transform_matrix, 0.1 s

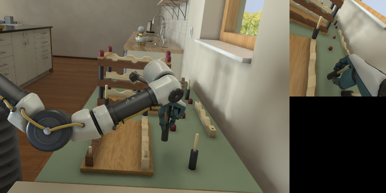R 626 -300 111, 0 0 -100, 92 40 0, 16, tips 15 31 124, 24 62 126, 6 62 125, -10 38 58, -21 39 52. Base. Camera 173 -880 455, 50 81 -32, 86 -50 7
matrix: -0.400 0.917 0.002 0.626 0.917 0.400 0.004 -0.300 0.003 0.003 -1.000 0.111; gripper: 0.016; thumb: 0.015 0.031 0.124; index: 0.024 0.062 0.126; middle: 0.006 0.062 0.125; ring: -0.010 0.038 0.058; little: -0.021 0.039 0.052
base: 0.000 0.000 0.000

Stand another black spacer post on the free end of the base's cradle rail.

matrix: -0.447 0.895 0.001 0.577 0.895 0.447 0.005 -0.329 0.004 0.003 -1.000 0.136; gripper: 0.002; thumb: 0.017 0.044 0.121; index: 0.023 0.054 0.123; middle: 0.006 0.057 0.123; ring: -0.010 0.038 0.059; little: -0.020 0.039 0.053
